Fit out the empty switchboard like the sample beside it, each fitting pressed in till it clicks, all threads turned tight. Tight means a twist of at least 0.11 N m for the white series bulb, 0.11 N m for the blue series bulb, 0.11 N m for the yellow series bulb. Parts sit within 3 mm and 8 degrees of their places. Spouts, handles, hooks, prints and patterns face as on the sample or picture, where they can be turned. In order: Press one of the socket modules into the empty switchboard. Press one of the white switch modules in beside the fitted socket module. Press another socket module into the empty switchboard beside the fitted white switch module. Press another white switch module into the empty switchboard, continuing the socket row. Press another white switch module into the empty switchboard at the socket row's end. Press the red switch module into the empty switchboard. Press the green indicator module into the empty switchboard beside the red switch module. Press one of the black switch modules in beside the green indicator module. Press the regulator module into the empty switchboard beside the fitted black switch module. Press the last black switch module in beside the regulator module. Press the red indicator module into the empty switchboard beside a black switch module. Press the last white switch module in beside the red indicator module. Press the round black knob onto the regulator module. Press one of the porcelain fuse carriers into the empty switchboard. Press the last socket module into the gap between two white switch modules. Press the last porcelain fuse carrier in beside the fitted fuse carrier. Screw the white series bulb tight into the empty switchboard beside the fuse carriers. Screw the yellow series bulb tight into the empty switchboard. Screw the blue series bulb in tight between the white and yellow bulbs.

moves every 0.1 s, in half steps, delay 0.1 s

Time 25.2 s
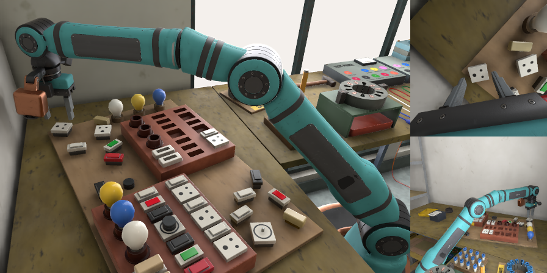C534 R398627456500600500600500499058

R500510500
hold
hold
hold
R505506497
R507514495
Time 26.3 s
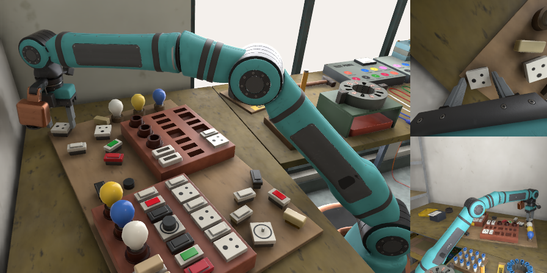C534 R398634456500600500600500499058

hold
R501498498
R501498498500500500478
hold
hold
hold
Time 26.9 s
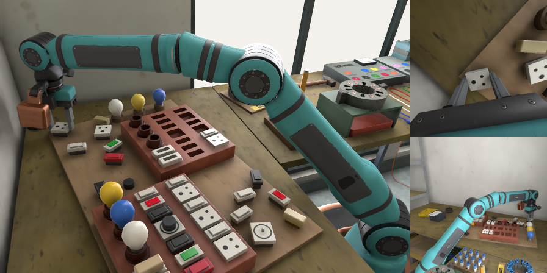C534 R398635456500600500600500499047

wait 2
R504478498
R506460499
R514434498502498501500
R530422498500496500500
R564426497500490500500
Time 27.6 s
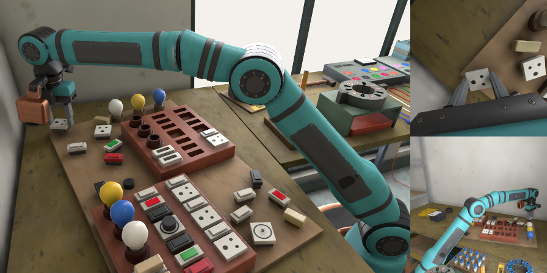C534 R399630456500600500600500500047

R598444495500484500500
R623462495500480500500
R635472494500478500500
R635478494501478498500
R635480494501478498500
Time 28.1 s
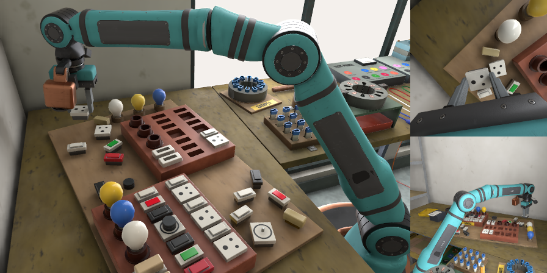C534 R418619456499600500599501511047

R635480494500478500500
R636480492500478500500
R635480494500480500500
R635480494501480498500
R635480494500478497500
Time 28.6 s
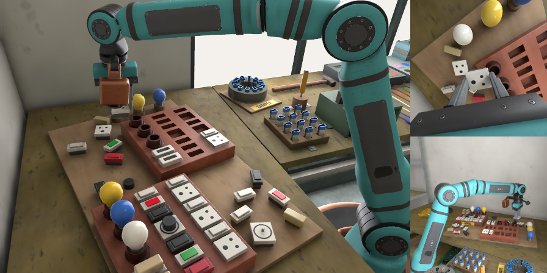C534 R450615454499600500596501529047

R635480494498478499500
R635480494498478499500
R635480494500478500500
R635480494501478498500
R635486494501478498500
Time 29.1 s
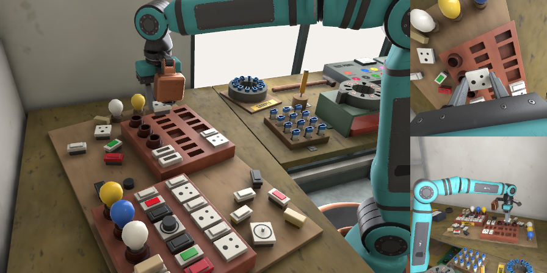C534 R475612454499600500590501543047

R625510494501480498500
R609536494500484500500
R572556496500490500500
R537560498500494500500
R513548500
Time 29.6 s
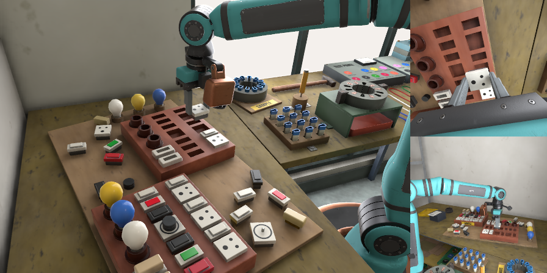C534 R501617453499600500583501555047

R503534500
R503518500
R503508500
hold
hold
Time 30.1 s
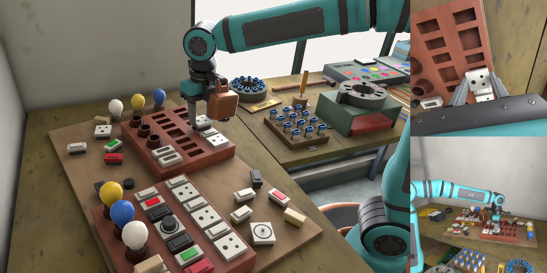C534 R501624453500600500583500556047

hold
R503500500
R502504501
R502508501
R502510501
hold
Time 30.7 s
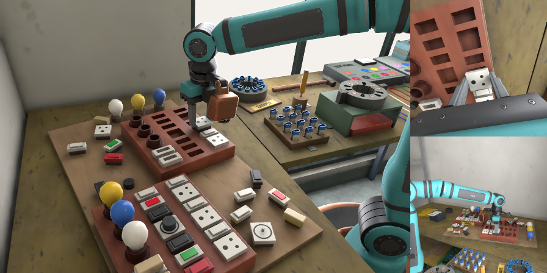C534 R501625453500600500583500556047

R501502498
hold
hold
hold
R503510500
R503522500
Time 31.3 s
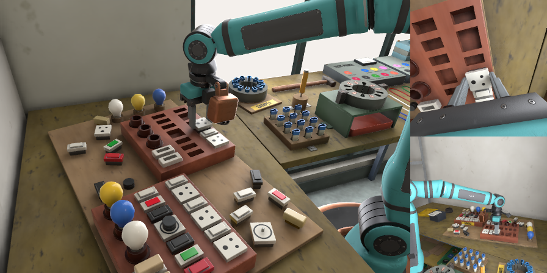C534 R501626453500600500583500556047

R503530500
R501528498
R502526497
R502528497
hold
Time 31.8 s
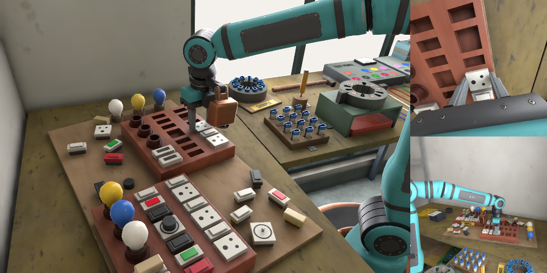C534 R501629453499600500583500556047

hold
R503512500
R503500500
R503496500
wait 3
R502496497498500499510
R502496497498500499508
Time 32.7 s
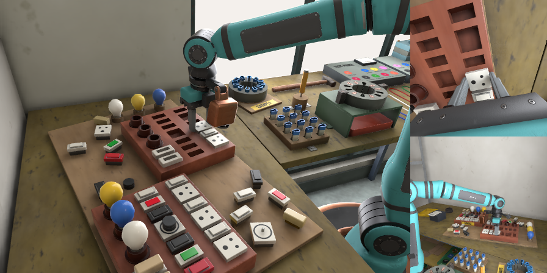C534 R501629453500600500583500556056

hold
hold
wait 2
R503480500
R505466494
R516456467502502501500
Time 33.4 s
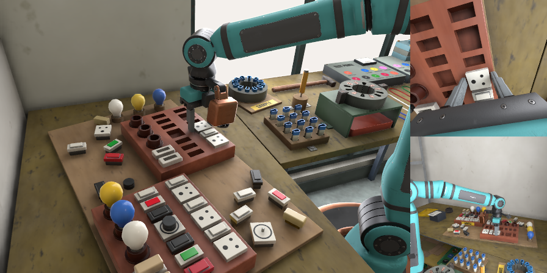C534 R501628453500600500583500556055

R529462434502504501500
R543474407500506500500
R548486390500508500503
R549496386500508500500
R551500383500508500500
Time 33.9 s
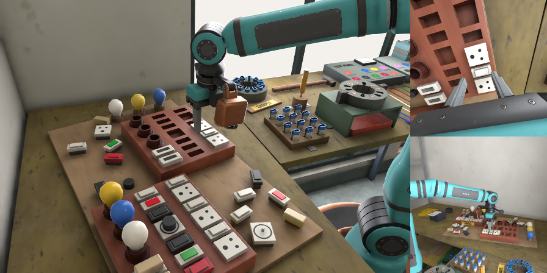C534 R507621440500600500585500553058

R553500384500508500500
R553500384497508500500
R551502383497508500500
R551502383497508500500
R551506383498508499500
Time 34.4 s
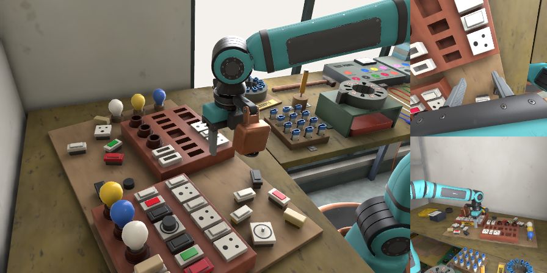C534 R518622415500600501588500548058

R550508387498508499500
R540518407
R532526431497504500500
R518528461
R510524480
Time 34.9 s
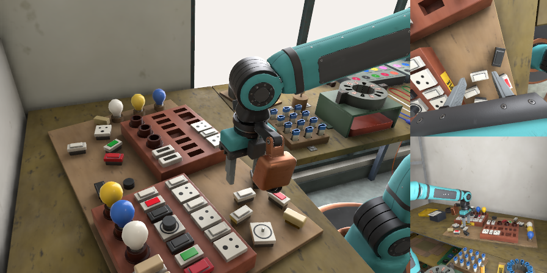C534 R527625393500600501590500543058

R505516494
R501510498500500500500
hold
hold
hold
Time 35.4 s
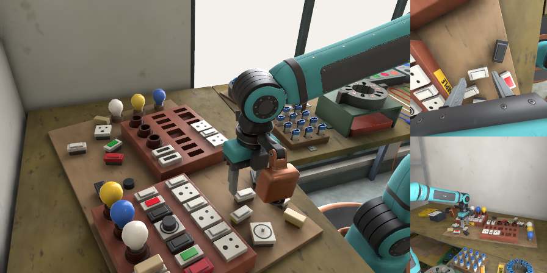C534 R528629391500600500590500543058

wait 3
R502498501
hold
hold
R502506501
R502516501
R502526501
R502528501
